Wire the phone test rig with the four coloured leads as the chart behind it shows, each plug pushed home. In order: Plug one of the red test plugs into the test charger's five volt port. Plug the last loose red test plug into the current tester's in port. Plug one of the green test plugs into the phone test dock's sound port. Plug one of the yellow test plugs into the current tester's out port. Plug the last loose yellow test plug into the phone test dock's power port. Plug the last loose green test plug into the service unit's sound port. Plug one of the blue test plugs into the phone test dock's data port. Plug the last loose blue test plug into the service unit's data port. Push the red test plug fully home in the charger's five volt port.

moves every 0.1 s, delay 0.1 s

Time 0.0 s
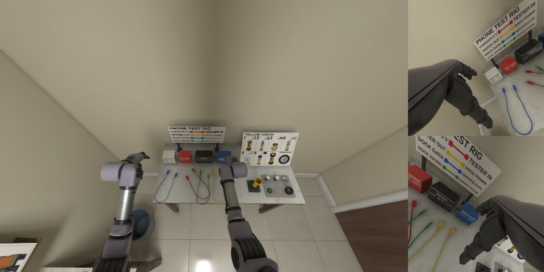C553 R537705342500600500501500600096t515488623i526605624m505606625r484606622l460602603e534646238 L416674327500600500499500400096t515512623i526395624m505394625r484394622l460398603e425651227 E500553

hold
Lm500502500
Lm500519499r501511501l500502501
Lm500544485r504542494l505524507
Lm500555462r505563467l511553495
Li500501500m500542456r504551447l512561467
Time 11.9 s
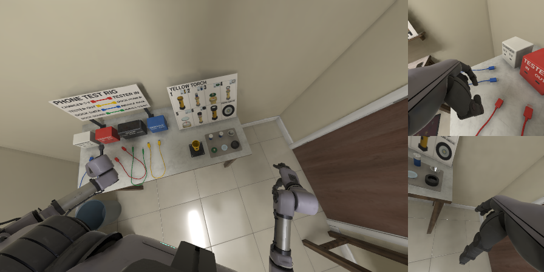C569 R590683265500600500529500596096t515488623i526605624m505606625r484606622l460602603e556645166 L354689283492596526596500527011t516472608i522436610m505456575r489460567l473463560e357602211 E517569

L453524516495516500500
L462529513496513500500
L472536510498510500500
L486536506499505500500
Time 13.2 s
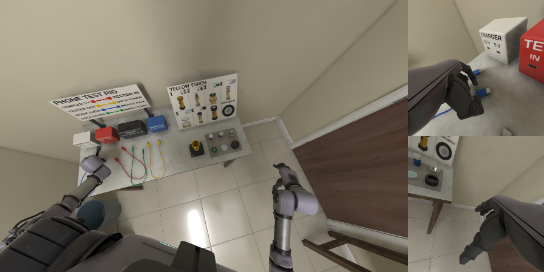C569 R590683265500600500529500596096t515488623i526605624m505606625r484606622l460602603e556645166 L331712291499598519600501501011t516472608i522436610m505456575r489460567l473463560e368619215 E517569

L499510499500495500500
L500513500
L500513500
L500508499
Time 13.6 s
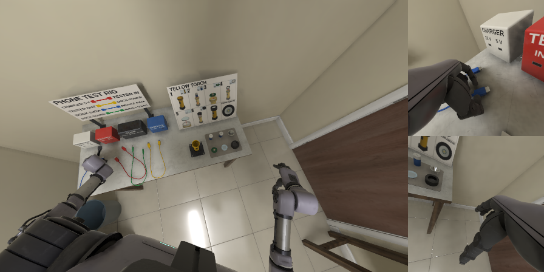C569 R590683265500600500529500596096t515488623i526605624m505606625r484606622l460602603e556645166 L331715291499598519600500505011t516472608i522436610m505456575r489460567l473463560e371623216 E517569

hold
Lt500500501
Lt500499501i500502500
Lt500495501i500505500
hold
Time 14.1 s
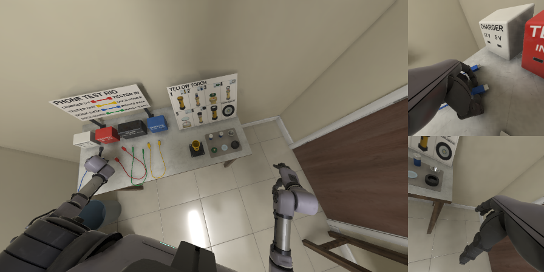C569 R590683265500600500529500596096t515488623i526605624m505606625r484606622l460602603e556645166 L331717291499598519600500505010t516471608i522437610m505456575r489460567l473463560e373625216 E517569

Li500505500
Lt500502500i500501499
Lt501493497i500508495m500500498r500500498l500500498
Lt502484492i499515490m500500497r500500497
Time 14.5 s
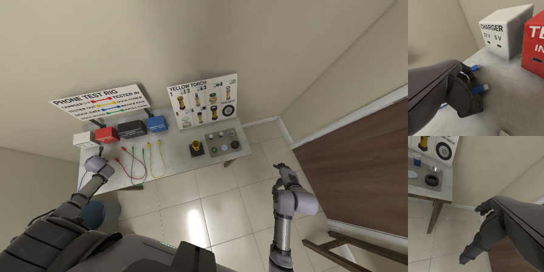C569 R590683265500600500529500596096t515488623i526605624m505606625r484606622l460602603e556645166 L331717291499598519600500505006t516469608i522440609m505456575r489460566l473463560e373625216 E517569

Lt503478489i499519487m500500497r500500497l500500497
Lm500500497r500500497
L499499500t503478489i498520487m500500497r500500497l500500498
L499492500m500500497r500500497l500500498
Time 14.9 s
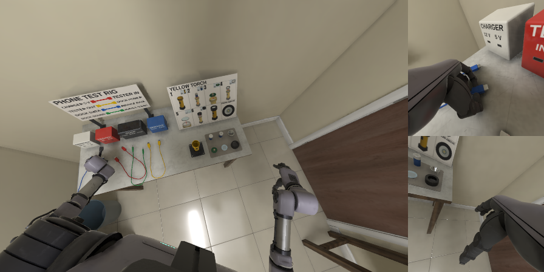C569 R590683265500600500529500596096t515488623i526605624m505606625r484606622l460602603e556645166 L331717291499598519600500505004t516468607i522441609m505456571r489460563l473463557e373625216 E517569

L498484500500499500500t503480490i499519488m500500497r500500497l500500498
L491483501500496500500t503485493i499516491m500500497r500499497l500500498
L482488502500493500500t502489495i499511494m500500497l500499498
L477494503500490500500t501491496i499510494m500500497r500499497l500499498
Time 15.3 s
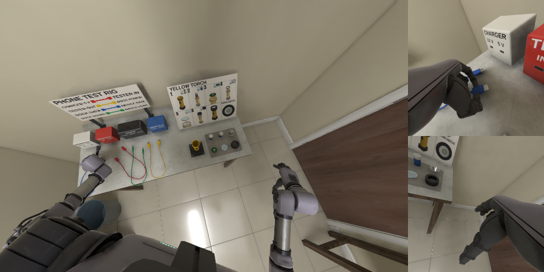C569 R590683265500600500529500596096t515488623i526605624m505606625r484606622l460602603e556645166 L329712291498598519600501508004t515468608i522441610m505456567r489460559l473463555e369620216 E517569

L473498503500489500500m500500497l500499498
L472500503500489500500m500500497r500499498l500499498
L472500503500489500500t502489495i499511493m500499498
L472500503500488500500t503487494i499513492r500498499l500499499
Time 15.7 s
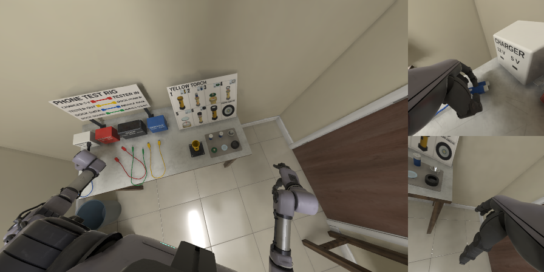C569 R590683265500600500529500596096t515488623i526605624m505606625r484606622l460602603e556645166 L318711292495598519597500523004t515468608i522441610m505456564r488458556l473461552e368620223 E517569

L472500503500488500500t503484492i499515490l500499499
L474502502500489500500t504482491i499517489
L478506502500491500500t504480489i499519487
L488509501500495500500t504478488i498521485
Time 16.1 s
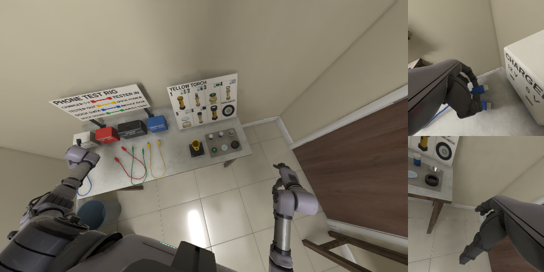C569 R590683265500600500529500596096t515488623i526605624m505606625r484606622l460602603e556645166 L306711293493598518592499539004t515468608i522441610m505455563r488457555l472460551e371623234 E517569

L496511500499498501500
L500512499
L501511501t504480489i499519487
L501506501t503484492i499515490m500500499l500499500
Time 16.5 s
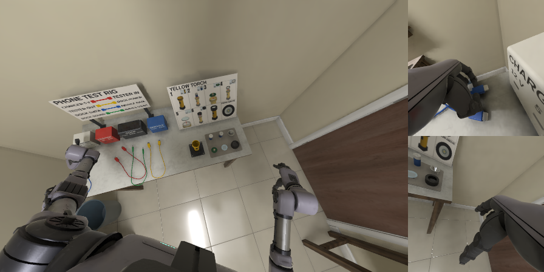C569 R590683265500600500529500596096t515488623i526605624m505606625r484606622l460602603e556645166 L303716293492598517590500544004t515468608i522441610m505455563r488457555l472460551e379627245 E517569

L502505499500500500500
Lt504483491i499517488
Lt504480490i499519487m500500501
Lt503484492i499516490m500500501
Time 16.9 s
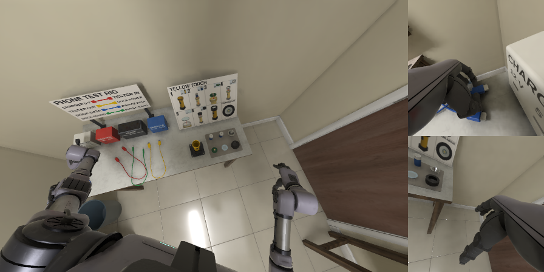C569 R596684263500600500529500596096t515488623i526605624m505606625r484606622l460602603e563645164 L308717290492598518590499544004t515467608i522441610m505455562r488457555l472459551e386627243 E517569

Lt501494498i500506497m500500501
Lt500501500i500499500m500500499
hold
Lt500502500i500499500
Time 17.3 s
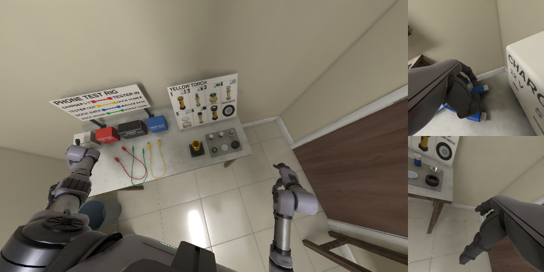C569 R596684263500600500529500596096t515488623i526605624m505606625r484606622l460602603e563645164 L308717290493598518590499544005t515468608i522440610m505455562r488457555l472459551e386627243 E517569

Lt500502500i500500499
Lt500505500i500498499
Lt500506501i500496499
Lt500507501
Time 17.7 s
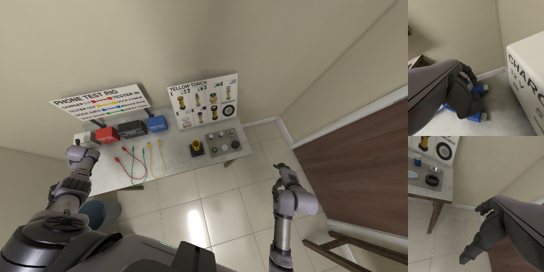C569 R596684263500600500529500596096t515488623i526605624m505606625r484606622l460602603e563645164 L308717290492598518590499544006t515468607i522438610m505455562r488457555l472459551e386627243 E517569

Lt500507501i500498500
Lt500506501
Lt500505502i500501501
Lt500504501
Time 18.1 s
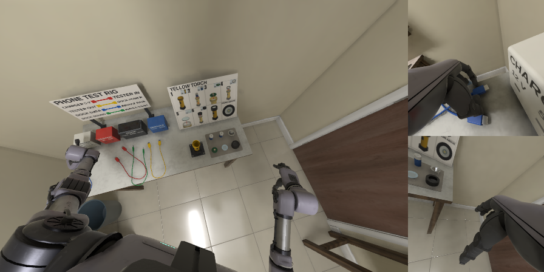C569 R596684263500600500529500596096t515488623i526605624m505606625r484606622l460602603e564645164 L308716289493598518590499544013t515473607i523435609m505455562r488457555l472459551e385627243 E517569

Li500501500
hold
Lt500502501
L505504500t500502501
L505499500
L505493500t500502501
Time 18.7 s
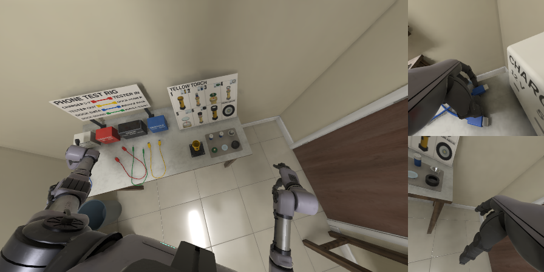C569 R596684263500600500529500596096t515488623i526605624m505606625r484606622l460602603e563645164 L308716290493598518590499544013t515474607i522436610m505455562r488457555l472459551e385627243 E517569

L502489499t500500501
L499488500t500497500i500499500m500501503r500501502l500501502
L499492501m500501506r500502505l500501504
Lt500497500m500500507r500501505l500501504
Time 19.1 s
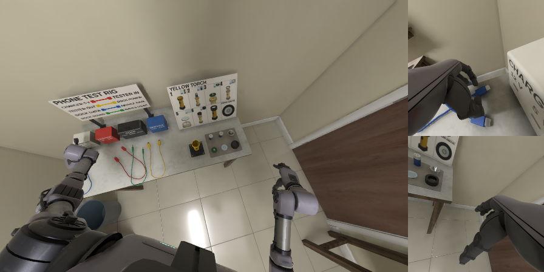C569 R589683265500600500529500596096t515488623i526605624m505606625r484606622l460602603e556645166 L303712293492598517590500544013t515474608i522436610m505456563r488457556l472460552e374624239 E517569

Lm500500506r500501505l500501505
Lm500500506r500501505
L500500500m500501505r500501504l500501503
Lr500501504l500502503
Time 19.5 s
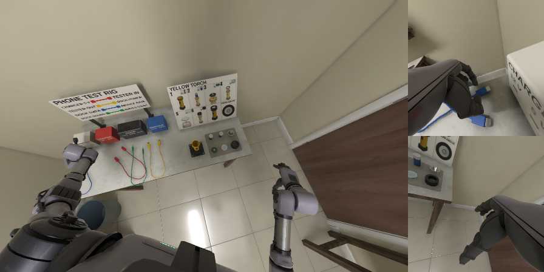C569 R590683265500600500529500596096t515488623i526605624m505606625r484606622l460602603e556645166 L303712293492598517590500544011t515472609i522435610m505456571r489459563l473461557e374624239 E517569

Lm500500502
hold
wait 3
L500500499
hold
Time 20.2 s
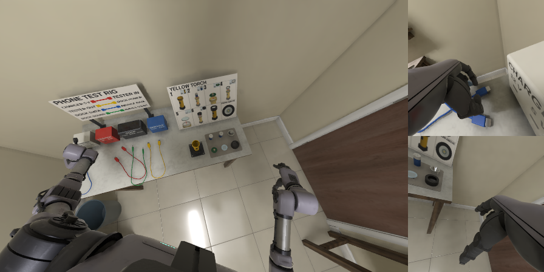C569 R590683265500600500529500596096t515488623i526605624m505606625r484606622l460602603e556645166 L303712293492598517590500544011t515472608i522435610m505456574r489460566l473463560e374624239 E517569

hold
hold
L499488500
L501476500
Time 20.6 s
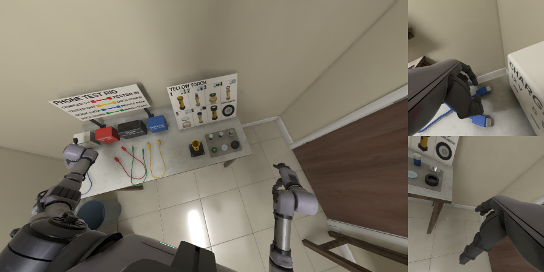C569 R590683265500600500529500596096t515488623i526605624m505606625r484606622l460602603e556645166 L303711293492598517590499544011t515472608i522435610m505456574r489460566l473463560e374624239 E517569

L510470500500497500500
L525474500500493500500
L540484499500490499500
L549495498499487499500
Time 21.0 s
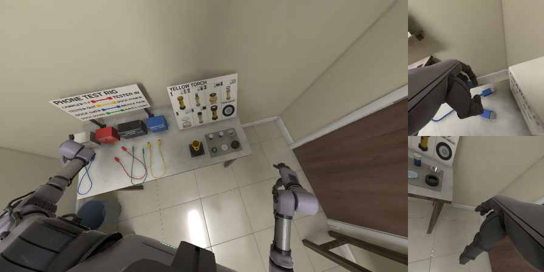C569 R596684263500600500529500596096t515488623i526605624m505606625r484606622l460602603e563645164 L316700290490598517587500550011t515472608i522435610m505456574r489460566l473463560e371615227 E517569

L551500498499486499500
L553501500500486500500
L552501499500486500500
L551501499499486499500
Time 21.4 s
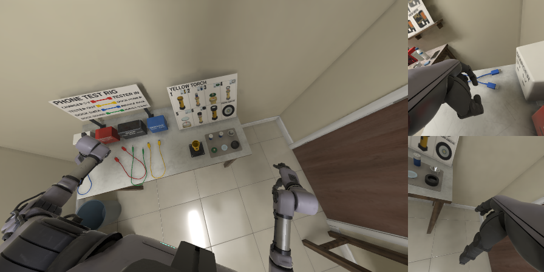C569 R590683265500600500529500596096t515488623i526605624m505606625r484606622l460602603e556645166 L331699292486598515575500566011t515472608i522435610m505456574r489460566l473463560e366618228 E517569

L551502499499486499500
L549504500499487500500
L540515500499489500500
L529526501500492500500
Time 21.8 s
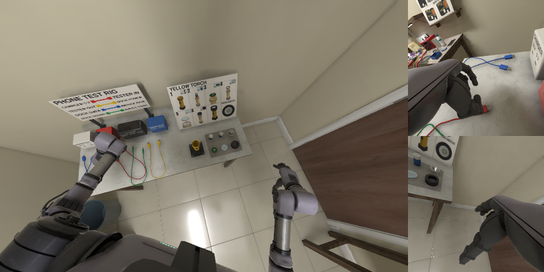C569 R590683265500600500529500596096t515488623i526605624m505606625r484606622l460602603e556645166 L353702292484598511560501580011t515472608i522435610m505456574r489460566l473463560e380631229 E517569

L516529501500496500500
L506524501
L500514501
hold
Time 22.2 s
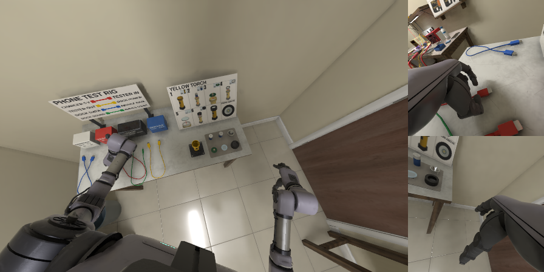C569 R590683265500600500529500596096t515488623i526605624m505606625r484606622l460602603e556645166 L357712292484598510557501582011t515472608i522435610m505456574r489460566l473463560e389637232 E517569

L500500500
hold
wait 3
L498506499
L497512498500501500500
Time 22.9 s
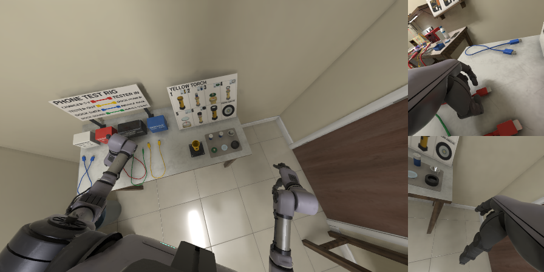C569 R590683265500600500529500596096t515488623i526605624m505606625r484606622l460602603e556645166 L357712292483598510557501582011t515472608i522435610m505456574r489460566l473463560e390638233 E517569

L498514498
L500511499
L500506500
hold
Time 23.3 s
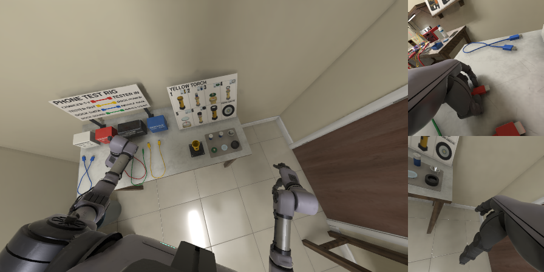C569 R590683265500600500529500596096t515488623i526605624m505606625r484606622l460602603e556645166 L356717291484598510558501582010t515471608i522435610m505456574r489460566l473463560e392639234 E517569

hold
Lt500500501i500502500
Lt500496501i499505500
hold
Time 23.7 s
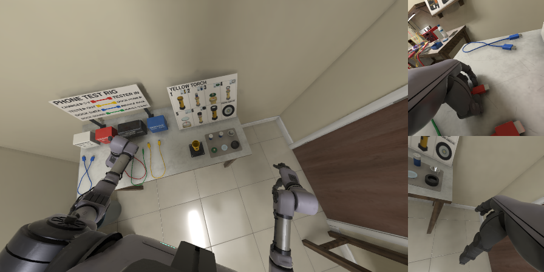C569 R590683265500600500529500596096t515488623i526605624m505606625r484606622l460602603e556645166 L356717292484598511558501582010t515471608i522436610m505456574r489460566l473463560e392639234 E517569

Li499505500
Lt500502500i500501499
Lt501493497i499508495m500500498r500500498l500499499
Lt503484492i499515490m500500497r500500497l500500497
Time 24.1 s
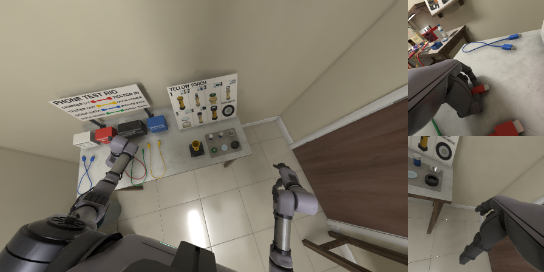C569 R590683265500600500529500596096t515488623i526605624m505606625r484606622l460602603e556645166 L356717292484598511558501582006t515469608i522440610m505456574r489460566l473463560e392639234 E517569

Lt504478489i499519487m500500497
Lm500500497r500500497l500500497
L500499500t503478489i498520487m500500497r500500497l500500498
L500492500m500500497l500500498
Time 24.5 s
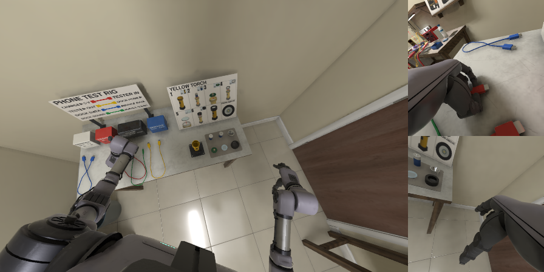C569 R590683265500600500529500596096t515488623i526605624m505606625r484606622l460602603e556645166 L356717292484598511558501582004t515468607i522441609m505456571r489460563l473463557e392639234 E517569

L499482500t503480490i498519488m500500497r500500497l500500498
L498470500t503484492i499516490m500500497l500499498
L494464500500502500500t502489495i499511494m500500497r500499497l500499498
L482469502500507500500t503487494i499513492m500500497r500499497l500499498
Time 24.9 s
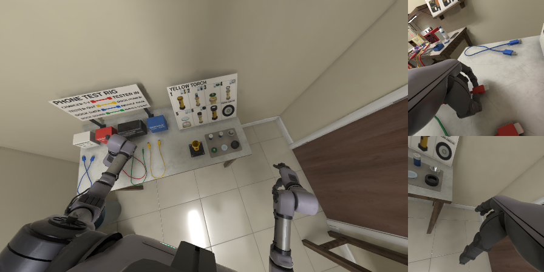C569 R590683265500600500529500596096t515488623i526605624m505606625r484606622l460602603e556645166 L356710292483598511558501582004t514467608i522441610m505456567r489460559l473462554e387636231 E517569

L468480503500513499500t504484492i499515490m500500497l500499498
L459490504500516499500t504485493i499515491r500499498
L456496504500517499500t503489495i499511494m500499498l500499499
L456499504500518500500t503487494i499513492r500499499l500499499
